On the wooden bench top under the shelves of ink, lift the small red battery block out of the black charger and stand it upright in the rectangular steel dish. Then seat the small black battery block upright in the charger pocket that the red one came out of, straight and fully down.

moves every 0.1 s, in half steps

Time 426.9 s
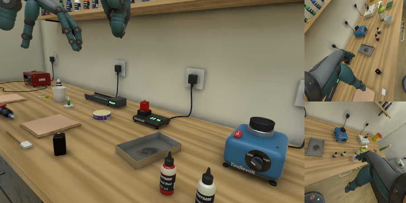C516 R475494306500600500599500514096t515488623i521606624m504606625r487607622l472604602e458455235 L437500373500600500401500486096t515512623i521394624m504394625r487393622l472396602e352477381

R498500496 L498500496r500501500
L512510514500494500500t500494501i500506501m500506500r500506500l500504502
L534524539499486498500t500489501i500511501m500512500r500512500l500509504
L552536557500480496500t500489501i500512501m500512500r500512500
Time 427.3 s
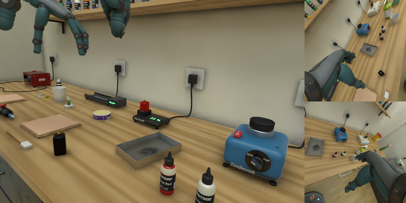C516 R475494306500600500599500514096t515488623i521606624m504606625r487607622l472604602e458455235 L442504379501600499402501479087t515504624i521403626m504402625r487402622l472402605e354477383

L561544565500478496500t500488500i500512500m500512500r500512500
L563546569500476496500t500488500i500511500m500512500r500512500l501505503
R496498497 L561544570500476496500t500488500i500511500m500512500r500512500l501509503
L561544570500476496500i500503500m500502500r500506500l501510503
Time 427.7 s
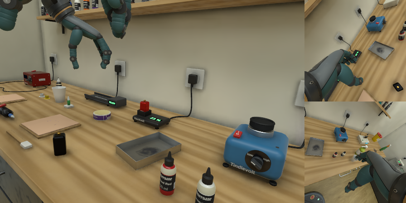C516 R475494306500600500599500514096t515488623i521606624m504606625r487607622l472604602e458455235 L456514394503600499407502462059t515490624i521417626m504416625r488416622l473410609e364477388

L563544569503474496500t501476497i500512499m500506499r500504500l500509501
L564544571503474496500t500498500i500503500m500503500r500502500
L564544571502476495500t501486498i500510499m500507499
L564544571502476495500t499509501i500497500m500501500
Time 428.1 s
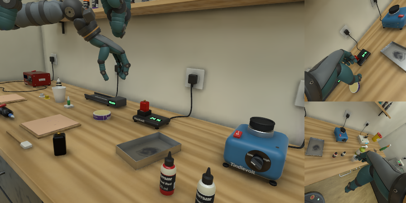C516 R475494306500600500599500514096t515488623i521606624m504606625r487607622l472604602e458455235 L470524410505600500416504446040t516478624i521424625m504421625r488419622l472417609e378485395

L564542571500474496500
L562544572500474496500
L562544572502474495500
L563542569502476495500
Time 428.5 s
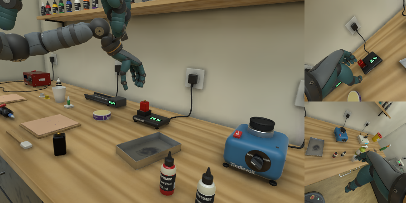C516 R475494306500600500599500514096t515488623i521606624m504606625r487607622l472604602e458455235 L484534427508600500428506431051t515486624i521420625m504420625r488419622l472417609e396503397

L562540567500476496500
L552534557501480497500
L541526544504484498500
L525516527504488498500
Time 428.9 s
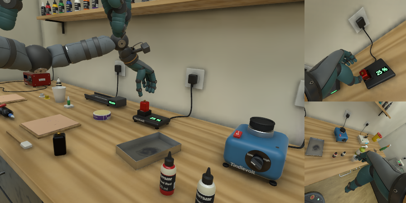C516 R475494306500600500599500514096t515488623i521606624m504606625r487607622l472604602e458455235 L495542438509600501438507422051t515486624i521420625m504420625r488419622l472417609e414510392

hold
hold
hold
hold
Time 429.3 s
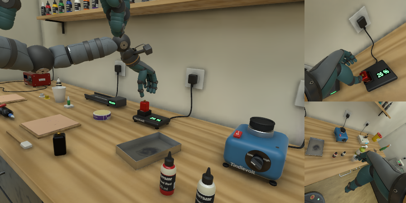C516 R475494306500600500599500514096t515488623i521606624m504606625r487607622l472604602e458455235 L496542439510600502439507421051t515486624i521420625m504420625r488419622l472417609e416510391

hold
hold
L495496496
hold
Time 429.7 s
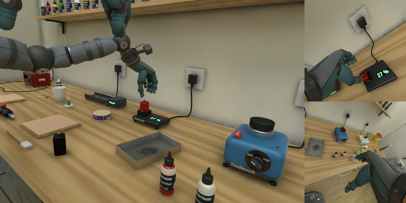C516 R475494306500600500599500514096t515488623i521606624m504606625r487607622l472604602e458455235 L496542439510600502439508421051t515486624i521420625m504420625r488419622l472417609e416511391

L495496496
hold
hold
L494514483500500504500
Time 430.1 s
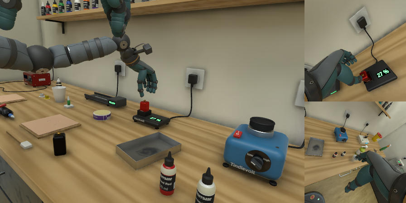C516 R475494306500600500599500514096t515488623i521606624m504606625r487607622l472604602e458455235 L496542439509600502439507421051t515486624i521420625m504420625r488419622l472417609e416510391

L489530470501498511500t500497500i500503500m500502500r500503500l500504500
L490538472501498511500t500495500i500505500m500504500r500505500l500506500
L493538481501500506500m500504500r500505500l500506500e499508498
L494534489t500495500i500505500m500504500r500505500l500505500
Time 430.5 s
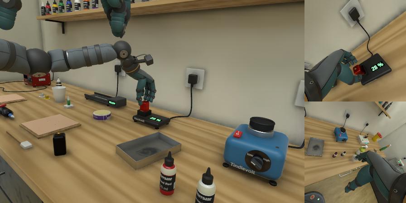C516 R475494306500600500599500514096t515488623i521606624m504606625r487607622l472604602e458455235 L494550434503600503439504421043t515482624i521424625m504424625r488424622l472423609e414513391

L495524496m500504500r500504500
Lt501496499i500502500m500501500
L498502496t501484497i500508499m500504500
Lt500497500i500503500r500503500l500503500
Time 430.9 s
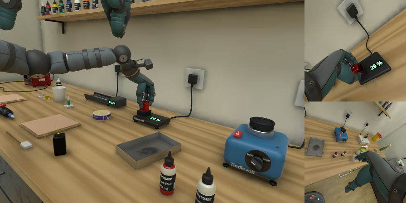C516 R475494306500600500599500514096t515488623i521606624m504606625r487607622l472604602e458455235 L494553434503600503439504421029t515473623i521430625m504427625r488427622l472425609e414514391

Lt500498501i500504501m500504501r500505500l500505500
Lt500505501i500498500m500504500r500505500l500505500
Lm500504500r500505500l500505500
Lm500505500r500505500l500505500
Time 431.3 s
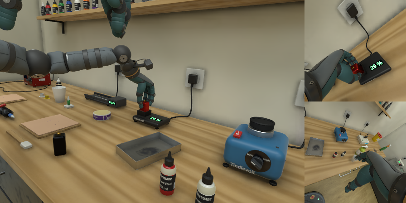C516 R475494306500600500599500514096t515488623i521606624m504606625r487607622l472604602e458455235 L494553434503600503439504421032t515477624i521429625m504431625r488433622l472431609e414514391

Lt501489498i500507499m500502499l500503500
Lt502474493i500515497m500506498r500502500
Lt504463485i499521494m500509496
Lt504465485i499520494m500511496
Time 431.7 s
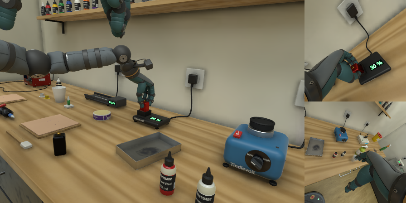C516 R475494306500600500599500514096t515488623i521606624m504606625r487607622l472604602e458455235 L494553434503600503439504421024t516471623i521432625m504431625r488436622l472434609e414514391

Li499521493m500512496r500501500l500502500
hold
hold
hold
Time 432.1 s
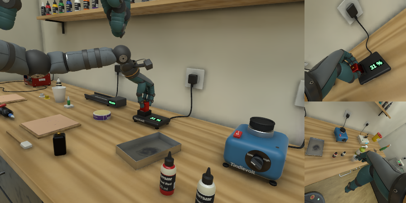C516 R475494306500600500599500514096t515488623i521606624m504606625r487607622l472604602e458455235 L494553434503600503439504421024t516470624i521432625m503431625r488437622l472435609e414514391

L482494509481498476500
L473488518466498461500
L491488514484500495500e519504493
L521494496510502540500e609504457
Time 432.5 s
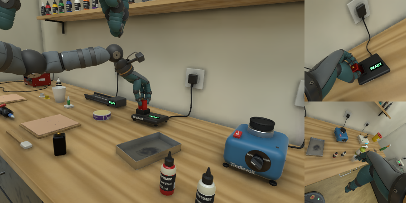C516 R475493306500600500599500514096t515488623i521606624m504606625r487607622l472604602e458455235 L492552437515598489440500420024t516470624i521432625m503431625r488437622l472436609e410514392

L536498470535502554500e618504450
L532500457553502547500
L505498470536502508500
L476490492501502463500
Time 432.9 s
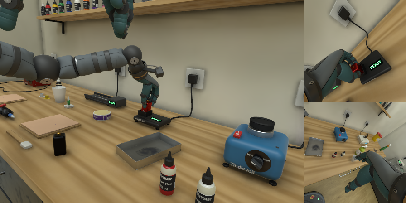C516 R476494305500600500599500513096t515488623i521606624m504606625r487607622l472604602e458455235 L497552432488598516439505421024t515470623i521431625m503431626r488437622l472436609e422517386

L458488515474502446500
L463488528451502449500
L485488523459500476500
L513490507489500517500e577494476
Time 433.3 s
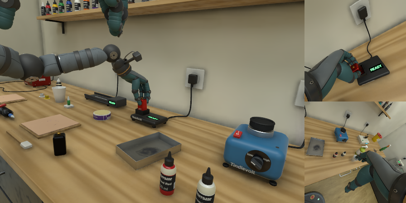C516 R475493306500600500599500514096t515488623i521606624m504606625r487607622l472604602e458455235 L491551437516598489440501420024t516470624i521431625m503432625r488437622l472436609e408517392

L533494485512502545500e623488455
L533498467536502551500e600496453
L521500462553502542500t502467485i499523492m501512495
L495496478533502503500
